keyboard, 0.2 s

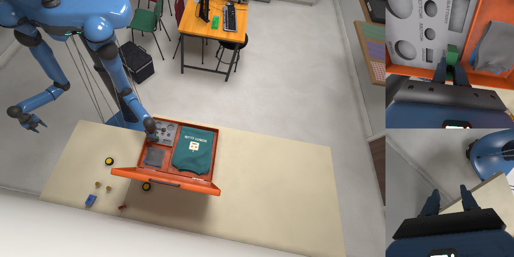R -999 1238 568, 0 100 0, 65 0 76, 50. L -222 1305 546, 0 100 0, -18 0 -98, 21. Base. Camera 1377, 5 90 43, 100 -5 0

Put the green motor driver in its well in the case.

L> f1 x21
